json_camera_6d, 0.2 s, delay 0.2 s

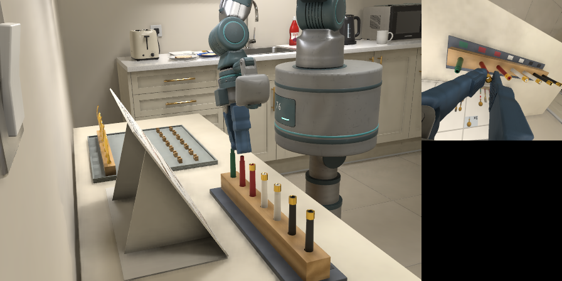R 72 17 935, 13 99 1, 29 -3 -96, 11. Base. Camera 444, -4 -95 -30
{"arm": {"position": [0.072, 0.017, 0.935], "rotation": [0.948, -0.127, 0.291, 0.289, -0.033, -0.957], "gripper": 0.011}, "base": [0.000, 0.000, 0.000]}

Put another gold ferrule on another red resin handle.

{"arm": {"position": [0.073, 0.034, 0.938], "rotation": [0.948, -0.121, 0.294, 0.291, -0.038, -0.956], "gripper": 0.000}, "base": [0.000, 0.000, 0.000]}
